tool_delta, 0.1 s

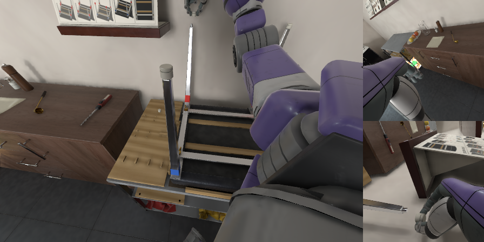R 53 37 672, 7 75 65, -99 0 10, 4, tips 16 34 124, 16 62 125, 7 45 63, -10 43 56. L -520 -59 -177, 0 100 0, 77 0 -64, 96, tips 15 12 123, 21 -106 124, 4 -106 125, -13 -107 122. Base. Head -50 45. Camera 533, 0 71 71, 100 0 0

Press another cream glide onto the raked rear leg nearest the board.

R498502509500498500496t501510497i501489497r500500500 L500500500 B500500500
